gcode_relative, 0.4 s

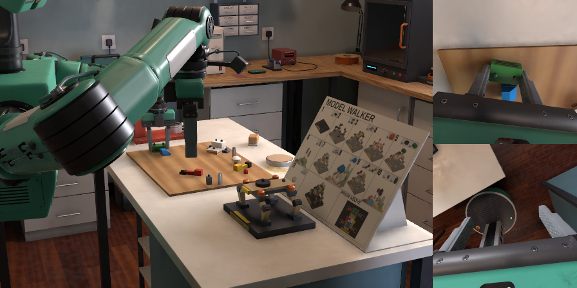R 398 -297 1111, 0 0 -100, -14 -99 0, 110. L 449 636 828, 0 -1 -100, 100 -1 0, 47. Base. Camera 215 -1369 1425, 20 94 -28, 98 -21 -1

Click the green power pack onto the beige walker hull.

T2 G91 G1 X4.1 Y-9.1 Z33.3 A0.0 B0.2 C-0.5 S37.3
